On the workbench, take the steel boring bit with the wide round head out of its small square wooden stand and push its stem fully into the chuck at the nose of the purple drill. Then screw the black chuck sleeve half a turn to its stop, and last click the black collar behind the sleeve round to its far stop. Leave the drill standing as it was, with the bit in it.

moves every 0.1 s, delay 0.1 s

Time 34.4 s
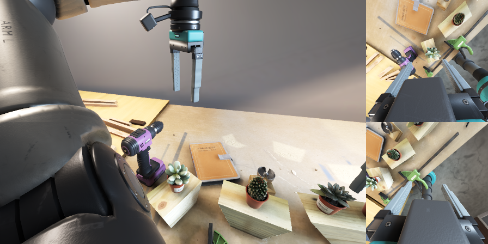C531 R562548276500600500552500415080e583501214 L496538350499600500552500415080e439491317

hold
R501501504501499500500 L497501502500499500500
R503501509502497499500 L492503504500497499500
R507503520505495497500 L483506509500494499500
R512504532508492495500 L473509514499491498500
R515505540509489495500 L466512519499489498500
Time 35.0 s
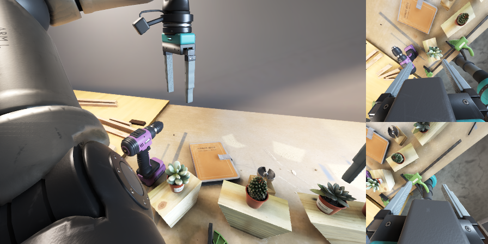C531 R566549285503600507559504419080e582502218 L489541354501600499559499419080e434495317

R516506545510488494500 L461513522500487498500
R516507547511488494500 L458514523501485499500
R515507546512487494500 L457515523502484499500
R514509545512487493500 L460515522503485500500e489501489
R512511545511487493500 L464514520503486501500
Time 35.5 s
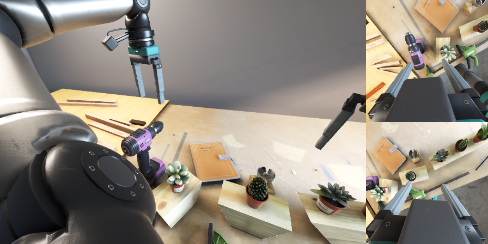C531 R574553310510595528577511437080e580508228 L467549366505600502579497439080e425501311

R509513544511487493500 L472510516503489501500
R506516543511487493500 L481506511502493501500
R503519541511487492500 L490503505501496501500
R500521540511487492500
R497524539510487492500 L500500500
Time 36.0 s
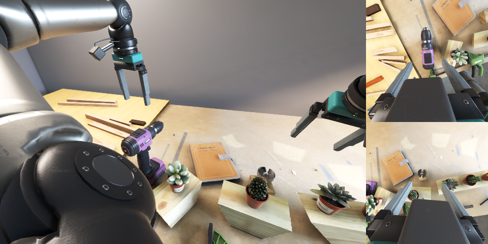C531 R577563333512586549591510460080e576518237 L458552371503600505586500449080e423501309

R495526539509487492500
R494525537509488492500
R494524534509488492500
R495519526507490494500 L500500500
R496513517505494496500
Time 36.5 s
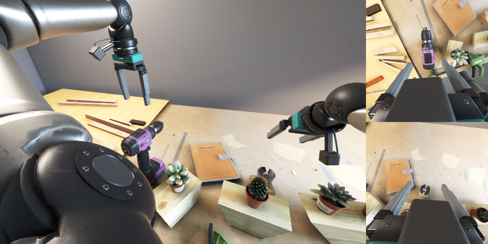C531 R574576352511576564598501482080e569529246 L458552371503600506586500449080e423501309

R498507510503497498500
hold
hold
hold
R500502500 L500502500
R500508500e501506499 L500508500e500508500
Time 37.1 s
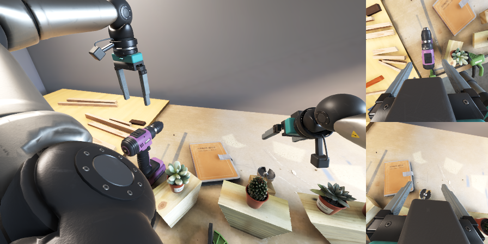C531 R573578354510575566599500485080e568531248 L458552371503600506586500449080e423501309

R500516500e501515499 L500516500e500516500
R500522500e501521499 L500523500e500520500
R500524500e500522500 L500524500e500521500
R500524500e500522500 L500524500e500522500
R500522500e500522500 L500522500e500522500
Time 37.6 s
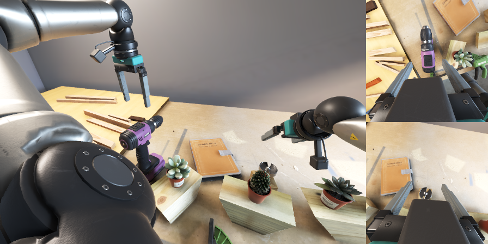C531 R573579354510575566599500485080e568532247 L458554371503600505586500449080e423501309

R500522500e500522500 L500521500e500522500
R500521500e500521500 L500520500e500521500
R500520500e500520500 L500520500e500520500
R500516500e500518500 L500516500e501519500
R500509500e501513499 L500509500e501515500
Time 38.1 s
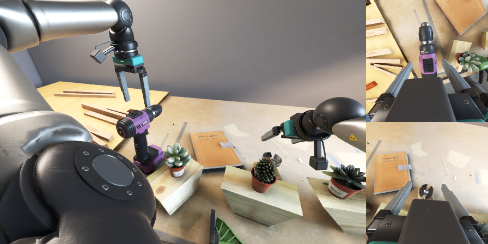C531 R573579354510575566599500485080e568532247 L458554371503600505586500449080e423502309

R500502500
hold
hold
hold
hold
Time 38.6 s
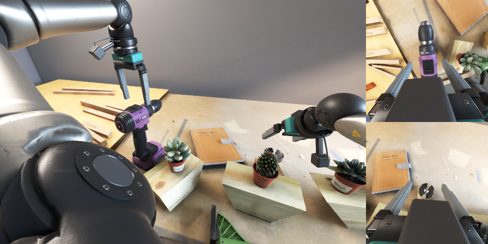C531 R573577354510575566599500485080e568531247 L458552371503600506586500449080e423501309

R500507500 L501505499
R500514500499500500500 L501511499
R501523500498501500500 L501517500499500500500
R501529500497501500500 L501521500
R501525500498501500500 L501523499
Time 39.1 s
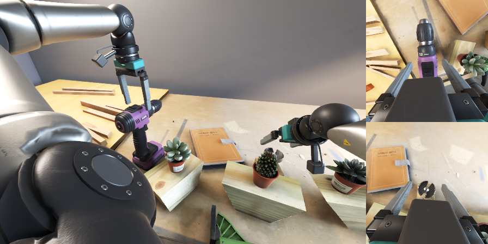C531 R574587354511576564599500484080e566535249 L458559371503600505586500449080e422503310

R500516499499501501500 L500522499
R501508499 L500517500
L500512500
L500507500
hold
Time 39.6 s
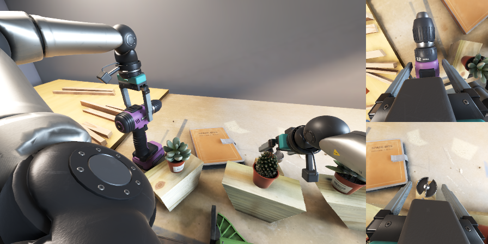C531 R574592354511577563599500483080e565538249 L458567370503600505586500449080e421505310

hold
hold
R500503501 L500499500
R500506501
R500510502 L499499500
R501513503
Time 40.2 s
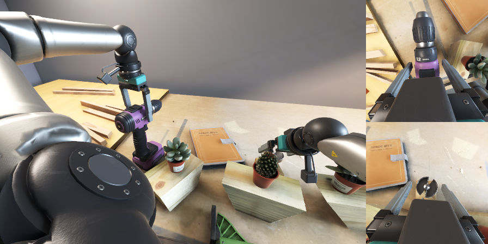C531 R574594354511577563599500483080e564539250 L458567370503600505586500449080e421505310

R501512502
R501507501
R500504501
hold
hold
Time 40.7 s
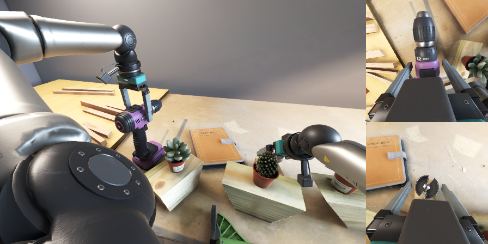C531 R574598355511577563599500483080e562541251 L458567370503600505586500449080e421505310

R500499500500500499460 L501500500500500500460
R500499500500500499460 L501500500500500500460
R501500500500500500460 L500500500500500500460
R501501500500500500460 L500500500500500500460
R500500500500500500460 L500500500500500500460
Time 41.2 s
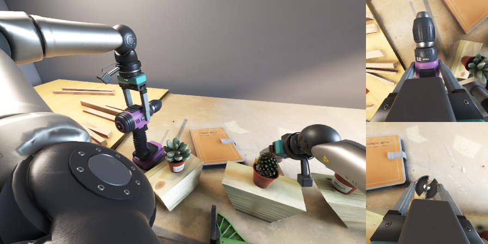C531 R574598355511577563599500483061e562541251 L458567371503600505586500449059e421505310

R500500500500500500490 L500500500500500500490
R500499500500500500490 L500500500500501500490
R500494500500500500490 L501500500500504500490
R500487500 L502500501500508500500
R499477499 L505500502500514500500
R499469500 L508500504501517500500
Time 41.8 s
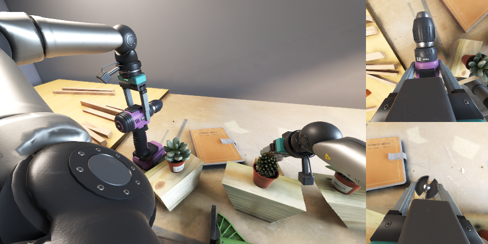C531 R574595355511577563599499483060e563540251 L458567371503600504583500444059e421505310

R499466500500500501500 L510500505501518500500
R498465500500501503500 L510500505500518501500
R493461499501503507500 L511500505500518501500
R487458498502504511500 L512500505501518500500
R482457497503505514500 L513500505501518500500
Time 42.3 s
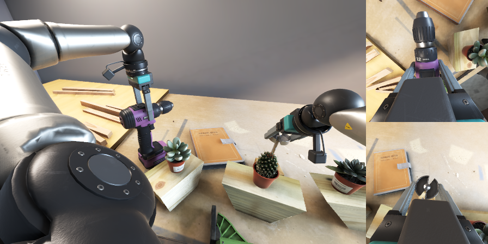C531 R572574355507577563598507480060e566527249 L464567373504600502557499418059e424509316

R480458497503506516500 L513500506501518500500
R481461498503506517500 L514500506501518500500
R480464498503506517500 L514500506501518500500
R480470498503506517500 L513500505501518500500
R481476498503506517500 L512500505501518500500
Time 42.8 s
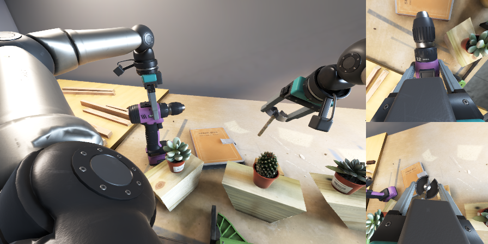C531 R561552353491573568588537471060e567520247 L471567376505600500525499403059e429514322

R480483498503505517500 L512500505501518500500
R480488498503505517500 L511500505501518500500
R480493497503506518500 L509500505501518499500
R480496497503506518500 L507500504501518499500
R480500498503506517500 L505500503501518500500
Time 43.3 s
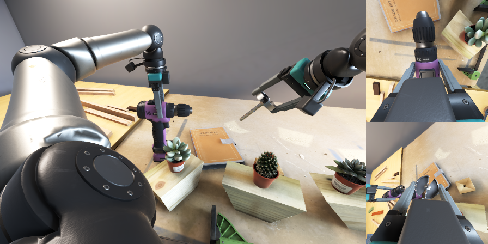C531 R551544352478565572570562465060e571521244 L476567379505600499494499400059e433518326

R480502498503506517500 L502500503501518500500
R480506497503506517500 L500500502501518500500
R480508497503506517500 L500500501501518500500
R481509497503506517500 L501500502501518500500
R481511497503505518500 L501500502501518500500
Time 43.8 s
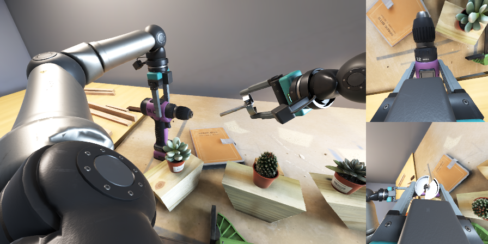C531 R540546351468552579541583462060e576529240 L477567380505600497461499408059e435521329

R481512498503505518500 L501500502501515499500
R481512498503506517500 L500500501501510499500
R480511497503506517500 L500500501501506499500
R480511497503506517500
R480512497503506517500
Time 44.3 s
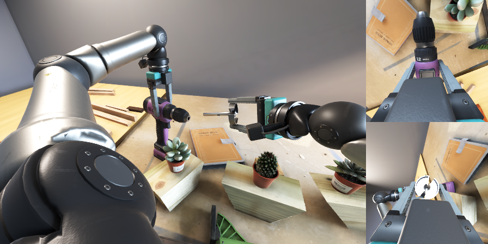C531 R529553350463534587504594465060e577544237 L477567380504600496441499419059e436522330

R481511498503505517500
R486508498502504514500
R490505499501503509500
R494502500501502504500
hold
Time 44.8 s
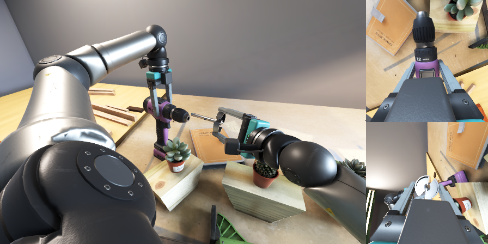C531 R521558349464522591479593470060e571561236 L477566380504600496441499419059e436522330

hold
hold
R500503501
R500507503
R500512505500501500500
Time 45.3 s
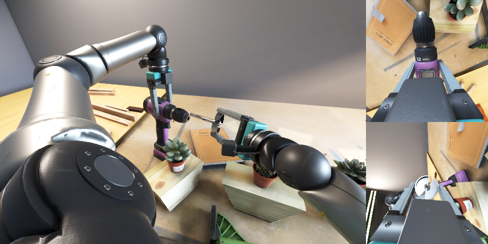C531 R521560350465521591478593470060e570562236 L477567380504600496441499419059e436522330

R500514507
R500512506
R500508504
R499504502499500500500
hold
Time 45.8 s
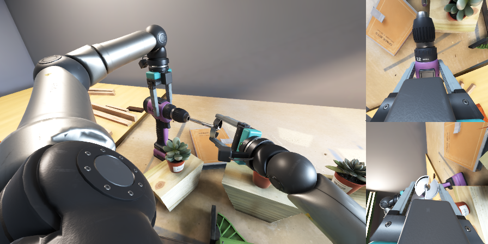C531 R521565352465521591478593470060e568564237 L477566380504600496441499419059e436522330

hold
hold
R499499503501500499500
R497500506
R497500506
R498500506
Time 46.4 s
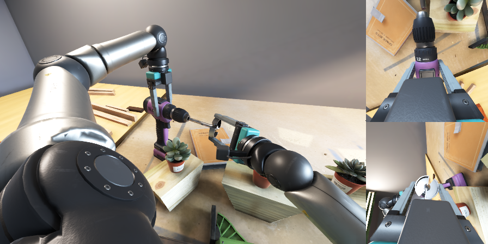C531 R520565353466522591479593470060e567564238 L477567380504600496441499419059e436522330

R499501505
R499501505
R500501504
R501501504500501500500
R498500502499503499500 L501500501
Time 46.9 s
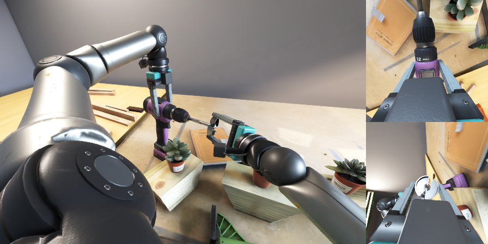C531 R520566356465522591479593470060e566562240 L477567380504600496441499419059e436522330

R495499500499505498500
R492498498499506498500
R492497497499506498500
R494497498499504499500
hold
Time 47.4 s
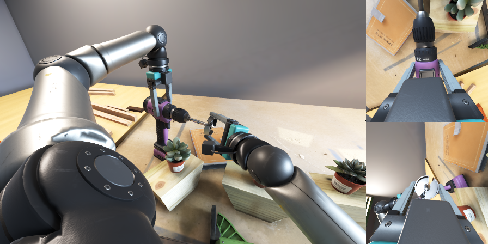C531 R517565355476525594479593470060e560568242 L477566380504600496441499419059e436522330

hold
R496498501
R493498503
R491498504
R490499505
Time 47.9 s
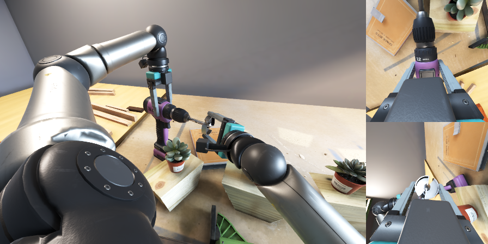C531 R516565356476526594479593469060e558568243 L477566380504600496441499420059e436522330

R489499505
R489499505
R490499504
R492499503
R494499502
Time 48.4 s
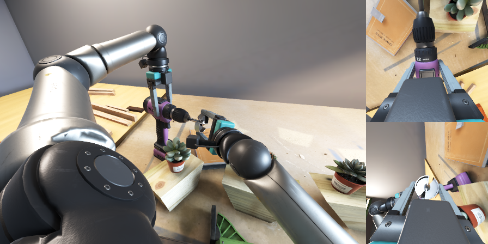C531 R511565359477526594479593469060e554568246 L477566380504600496441499419059e436522330

hold
hold
R496499500
R498500499501499500520
R498500499
R499500499500499500500 L501500501501500499500
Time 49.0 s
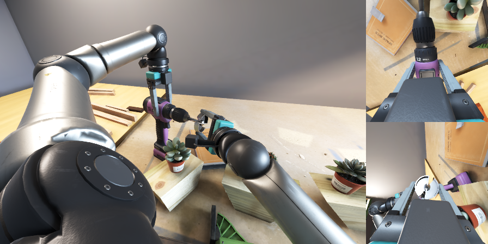C531 R511564359476525594479593470067e554568245 L477567380504600496441499419059e436522330

hold
R502501499
R503499494
R504497487
R507495477
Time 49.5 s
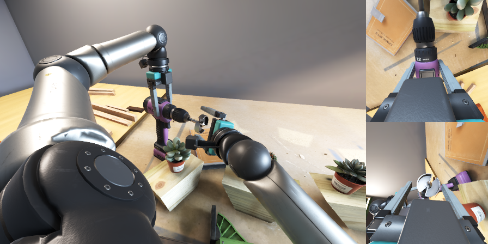C531 R511564358476525594479593470080e556568245 L477567380504600496441499419059e436522330

R509492468
R513488463 L501500501501496499500
R516486461 L501500500501492499500
R521482460 L500500500501486499500
R524479460 L498500499501483500500
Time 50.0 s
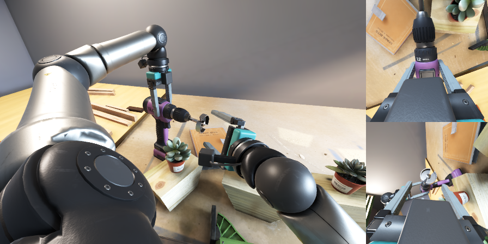C531 R517559340476525594479593470080e566572234 L477567380504600496445499416059e436522329

R525479462 L495500498501482500500
R522482466499500501500 L492500497501481500500
R516486475 L489500496501481500500
R509492485 L488500496501482500500
R504496494 L487500496501482500500
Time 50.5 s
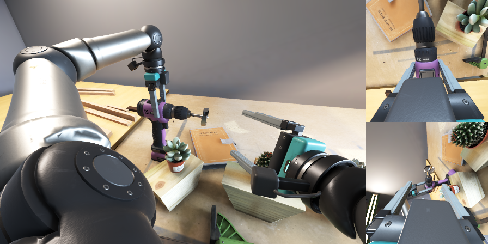C531 R529549321476525594479593470080e578568219 L474567378505600498476499403059e432517326

L487500495501482500500
L486500495501483500500
L486500495501483500500
L486500494501482500500
L486500494501482500500
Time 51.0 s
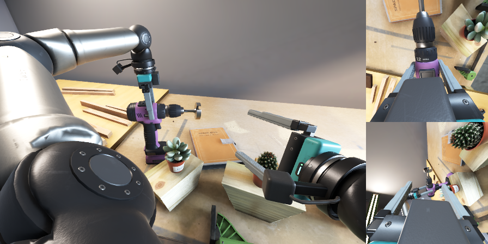C531 R530548319476525594479593469080e579567218 L467567375506600500514499401059e426511318

L486500494500483501500
L487500495500483501500
L488500495500482501500
L489500495500482500500
L490500495500483500500
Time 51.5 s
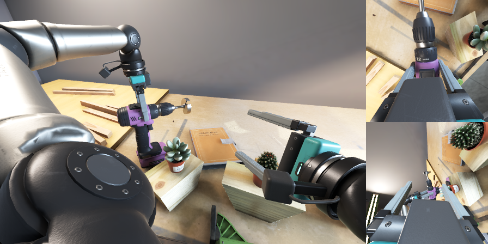C531 R530548319476525594479593469080e580567218 L461567373505600502544499410059e423508314

L493500496500483500500
L496500497500482501500
L499500498500482501500
L501500499500482500500
L501500500500482500500
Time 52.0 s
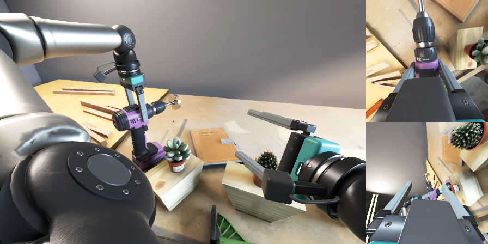C531 R530548319476525594479593470080e580567218 L458567371504600503572500430059e421505310

L501500500500485500500
L501500500500490500500
L501500500500495500500
L500500500
hold
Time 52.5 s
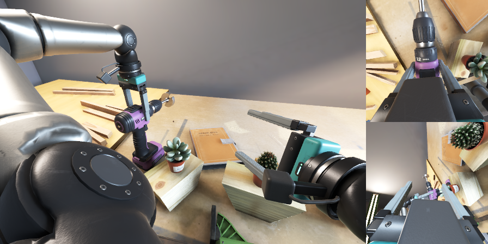C531 R530548319476525594479593470080e580567218 L458567370503600504585500448059e422504310

hold
L500500500500499500521
hold
hold
hold
hold
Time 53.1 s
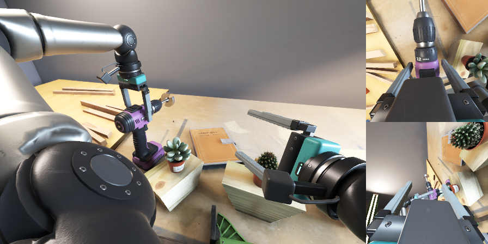C531 R530548319476525594479593470080e580567218 L458567370503600504586500449080e422504310

hold
L501500503502500501500
L503501507505500502500
L507501512510501504500
L510501518514502506500
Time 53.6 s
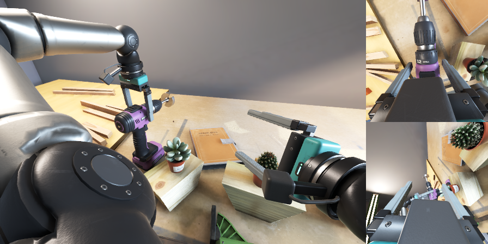C531 R530548319476525594479593470080e580567218 L459567373500600510586505449080e422503310

L511501521515502508500
L510501520515502510500e511492507
L507501516514501512500
L504500511512501513500
L502500508511500515500
